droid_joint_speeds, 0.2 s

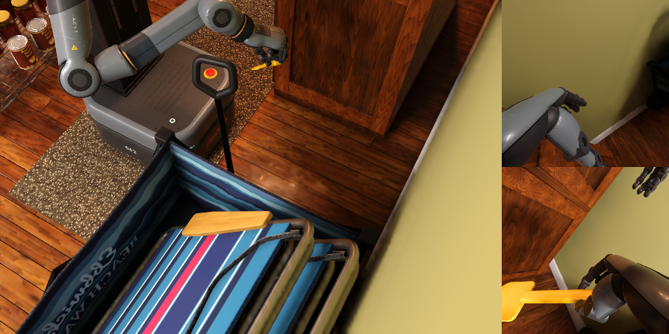R joints 9 33 -44 127 10 -65 26, 481 -38 648, 16 6 -98, 82 55 17, 8, tips 17 29 124, 25 61 126, 6 45 64, -14 43 57. L joints 46 -14 -3 107 -18 -114 10, 580 99 886, 0 0 -100, -100 0 0, 96, tips 17 13 122, 29 -106 123, 6 -107 125, -18 -107 121. Torso joints 425. Camera 892 -837 1616, -27 44 -86, 86 50 -2

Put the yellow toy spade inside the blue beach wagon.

[0.23, 0.39, 0.57, 0.22, 0.90, -0.09, -0.32, 1.00, 0.000, 0.000, 0.000, 0.000, 0.000, 0.000, 0.000, 0.000, 0.000, 0.000, 0.000, 0.000, 0.00, 0.00, 0.00, 0.00, 0.00, 0.00, 0.00, 0.00, 0.000, 0.000, 0.000, 0.000, 0.000, 0.000, 0.000, 0.000, 0.000, 0.000, 0.000, 0.000, 0.000]
